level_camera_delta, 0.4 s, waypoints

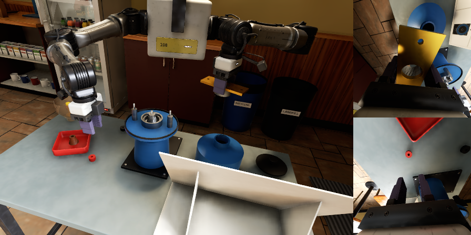R -250 402 543, 5 100 -1, 25 0 97, 31. L 179 276 639, 0 100 0, -61 0 -79, 58. Camera 552, 3 54 84, 100 -6 0

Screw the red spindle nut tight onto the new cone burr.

R479600498502508506500 L500499500500500500489
